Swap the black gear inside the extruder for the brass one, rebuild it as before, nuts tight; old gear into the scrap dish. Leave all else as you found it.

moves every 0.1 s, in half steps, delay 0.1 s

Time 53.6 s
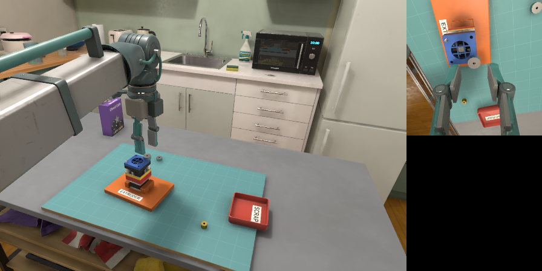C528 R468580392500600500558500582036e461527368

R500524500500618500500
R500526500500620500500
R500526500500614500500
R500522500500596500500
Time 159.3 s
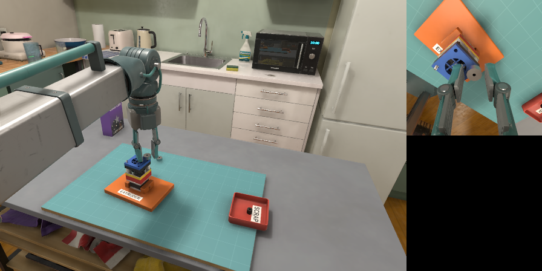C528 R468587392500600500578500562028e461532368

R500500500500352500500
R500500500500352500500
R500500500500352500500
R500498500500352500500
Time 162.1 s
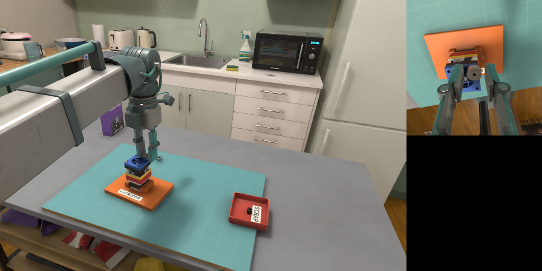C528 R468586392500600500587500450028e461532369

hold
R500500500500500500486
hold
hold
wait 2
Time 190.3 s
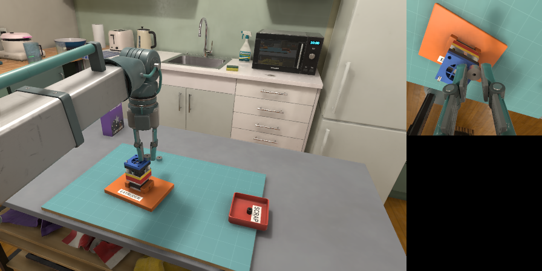C528 R468587392500600500599500511024e461533369

hold
hold
R500494500500492500500
R500484500500478500500
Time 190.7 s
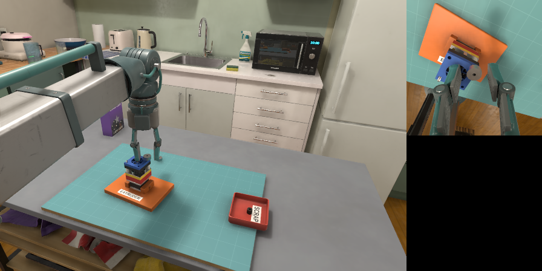C528 R468587392500600500599500511036e461533369

R500472508500454500500
R500462525500428500500
R502466541500402500500
R502482552500384500500
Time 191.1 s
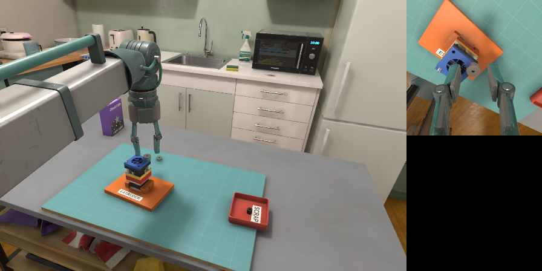C528 R468582394500600500593500538036e461529370

R502500561500372500500
R503514575500366500500
R503524583500362500500
R503528589500360500500
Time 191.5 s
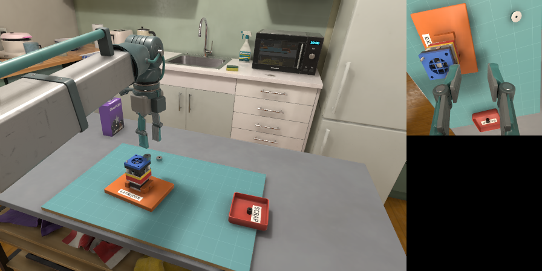C528 R469583406500600500537500593036e462529383

R501532582499360501500
R503532572500362500500
R502540564500362500500
R502552561500362500500
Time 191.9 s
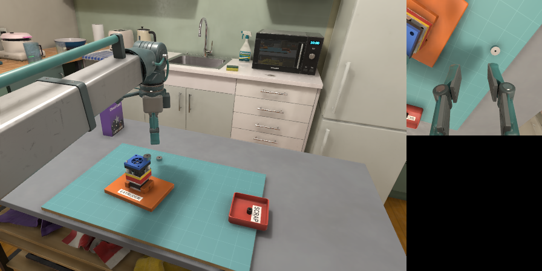C528 R469588419500600500462500592036e462533395

R502566555500364500500
R502576544500368500500
R502574530500384500500
R500560517500412500500
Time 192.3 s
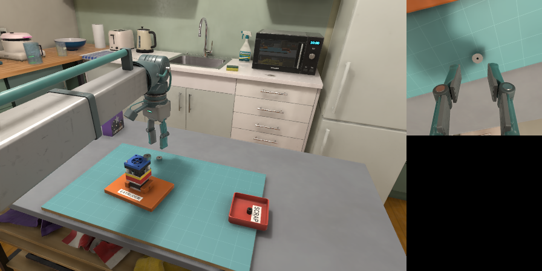C528 R470599426500600500410501543036e463543403

R500540508500442500500
R500522503500466500500
R499510501
hold
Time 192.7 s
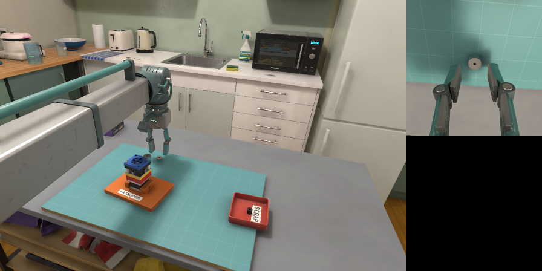C528 R470604428500600500402501518036e463548404

hold
R500502500
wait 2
R500512500
R500524500
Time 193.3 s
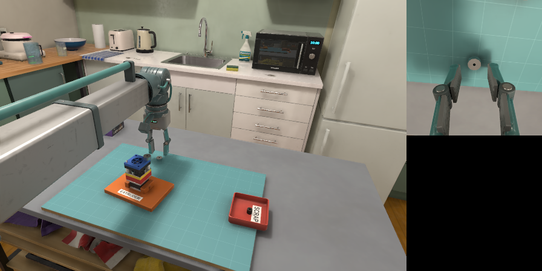C528 R470605428501600500402501517036e463548404

R500536500
R500536500
R500526500
hold
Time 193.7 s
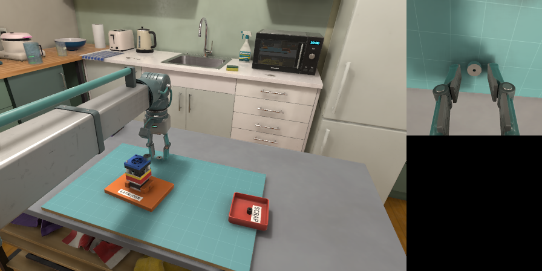C528 R470610428500600500402501517036e463553404

R500506500
hold
hold
hold
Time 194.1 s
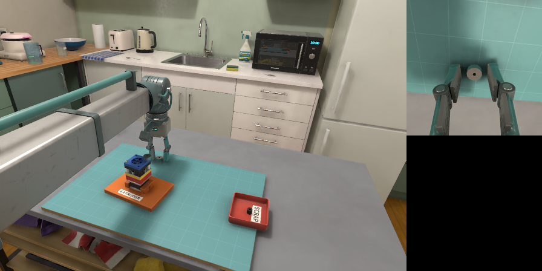C528 R470611428501600500402501517036e463554404

R500500500500500500478
hold
hold
hold
hold
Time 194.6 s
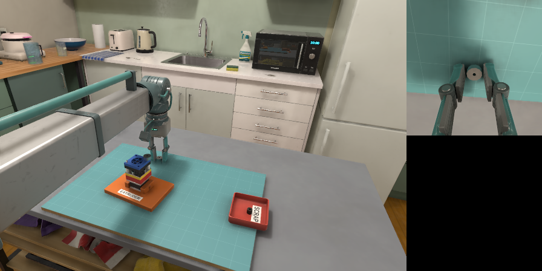C528 R470611428501600500402501517020e463554404

hold
hold
R500500500500500500493
R500494500500492500504
R500482500500478500500
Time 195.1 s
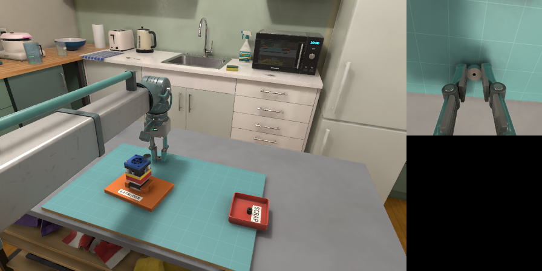C528 R470611428501600500402501517019e463554404

R500460497500454500500
R497436492500424500500
R493416479500398500500
R487404459499378501500
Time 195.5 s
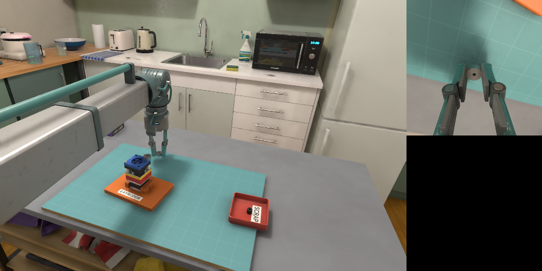C528 R469603426501600500402501481019e463546402

R482410447499366501500
R479426441499360501500
R478444437500358500500
R476456432500358500500
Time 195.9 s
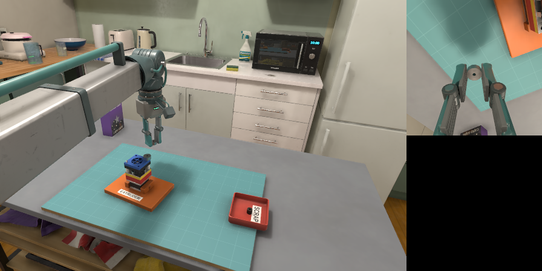C528 R466590418500600500441500419019e460535394

R473460421500358500500
R469464409500358500500
R469466403500356500500
R469470403500356500500
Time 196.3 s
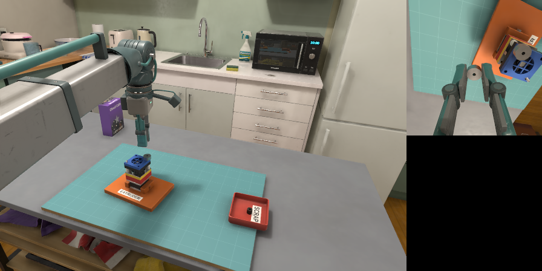C528 R462583404500600500517500401019e455530380

R470476413499364501500
R473488424499376501500
R481500442500398500500
R487514459500422500500
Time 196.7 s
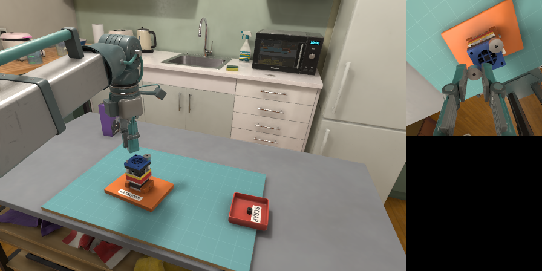C528 R457581391500600500577500436019e451527367

R493518476500448500500
R497516489500470500500
hold
R499504499500494500500
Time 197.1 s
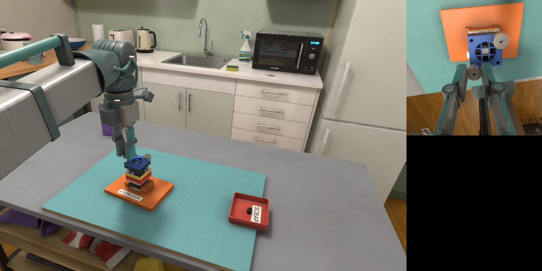C528 R456583388500600500589500455019e450530364

hold
hold
R500500500
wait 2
R500504500
R500508500
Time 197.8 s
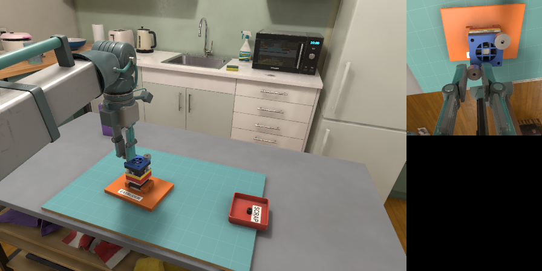C528 R456583388500600500590500456019e450530364

R500512500
R500512500
R500512500
R500512500
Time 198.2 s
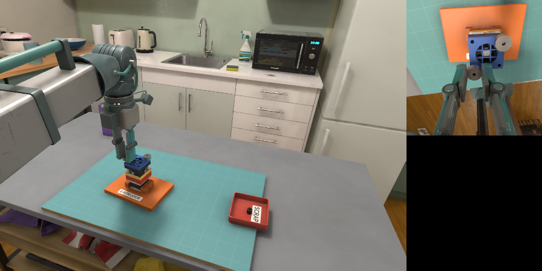C528 R456585388500600500590500456019e450531364

R500514500
R501514499
R500500500
hold
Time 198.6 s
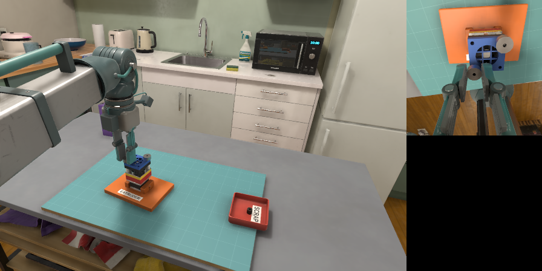C528 R456586388500600500590500456019e450532364

hold
hold
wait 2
R500500500500546500500
R500500500499592499500
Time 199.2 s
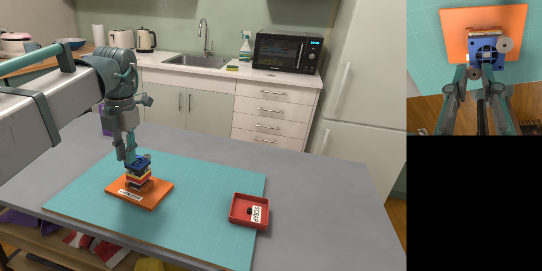C528 R456586388500600500589500455019e450532364

R500500500499628499500
R500500500499642499500
R500500500500648500500
R500500500500650500500
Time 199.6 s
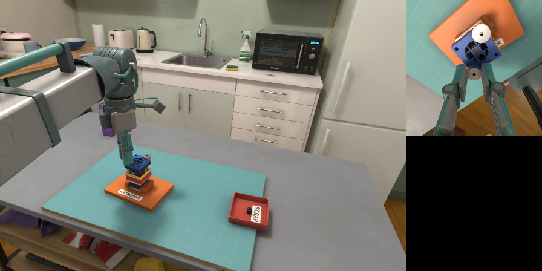C528 R456586388500600500542500409019e450532364

R500500500500650500500
R500500500500650500500
R500500500500650500500
R500500500500652500500
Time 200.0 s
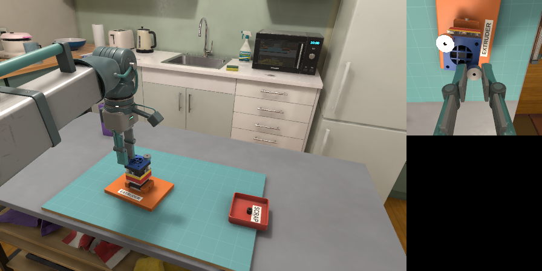C528 R456586388500600500461500408019e450532364

R500500500500652500500
R500500500500652500500
R500500500500650500500
R500500500500650500500
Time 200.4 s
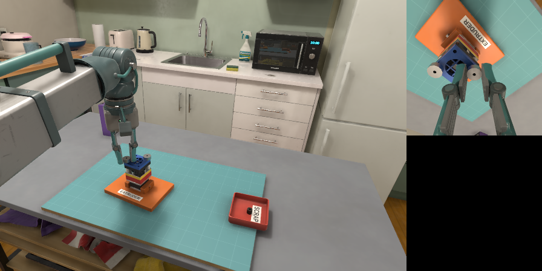C528 R456586388500600500405500468019e450532364

R500500500500650500500
R500500500500650500500
R500500500500650500500
R500500500500650500500
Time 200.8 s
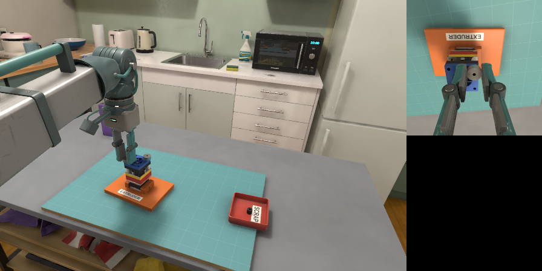C528 R456586388500600500418500558019e450532364

R500502500500652500500
R500502500500652500500
R501502499500652500500
R501502499500650500500
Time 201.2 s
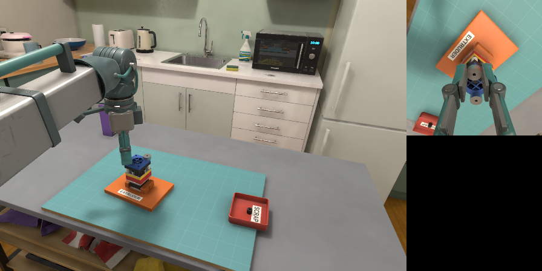C528 R456586388500600500489500599019e450532364

R501502499500650500500
R500502500500650500500
R500502500500650500500
R500502500500650500500
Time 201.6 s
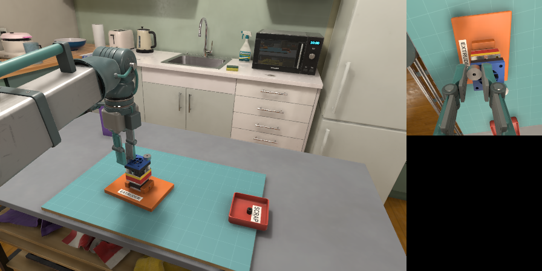C528 R456586388500600500566500575019e450532364

R501502499500650500500
R501502499500644500500
R501502499500606500500
hold
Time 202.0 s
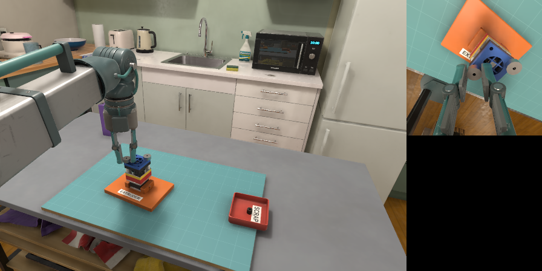C528 R456586388500600500600500508019e450532364

hold
hold
hold
hold
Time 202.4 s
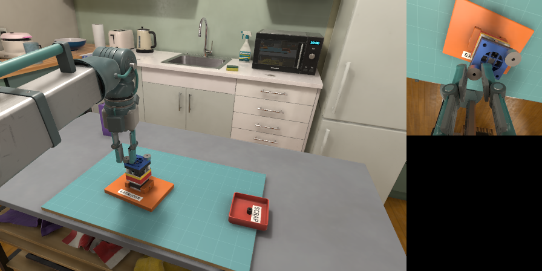C528 R456586388500600500600500497019e450532364

R500502500500490500510
R500502500500474500508
R500502500500436500500
R501502499500398500500
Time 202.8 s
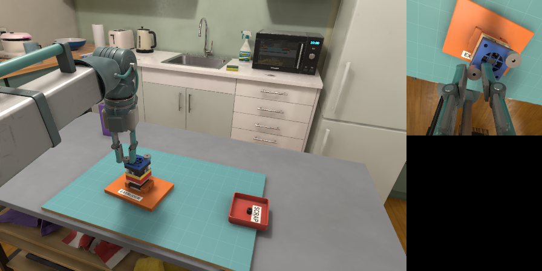C528 R456586388500600500600500504022e450532364

R500500500500372500500
R500500500500358500500
R500500500500354500500
R500500500500352500500
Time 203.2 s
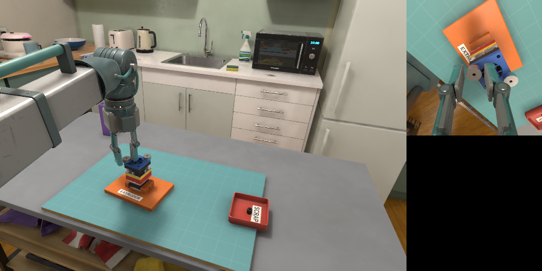C528 R456587388500600500574500567027e450533364

R500498500500352500500
R500498500500352500500
R500500500500352500500
R500500500500352500500
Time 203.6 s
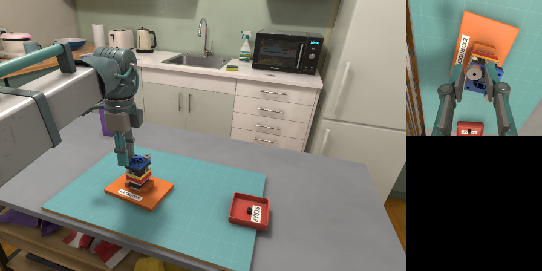C528 R456586388500600500491500600027e450532364

R500500500500352500500
R500500500500352500500
R500500500500352500500
R500500500500352500500
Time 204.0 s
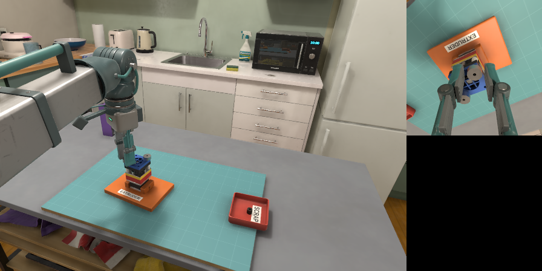C528 R456586388500600500421500561027e450532364

R500500500500352500500
R500500500500352500500
R500500500500352500500
R500500500500352500500
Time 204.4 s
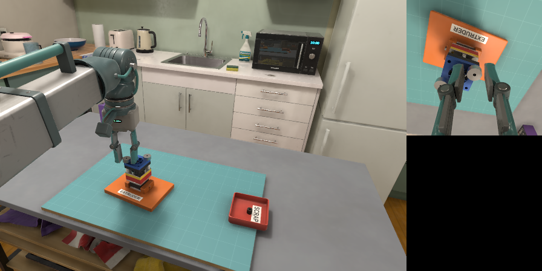C528 R456586388500600500400500493027e450532364

R500500500500352500500
R500500500500352500500
R500500500500352500500
R500500500500352500500
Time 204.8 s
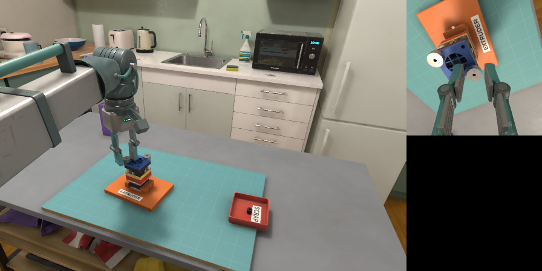C528 R456586388500600500445500416027e450532364

R500500500500350500500
R500500500500350500500
R500500500500352500500
R500500500500352500500
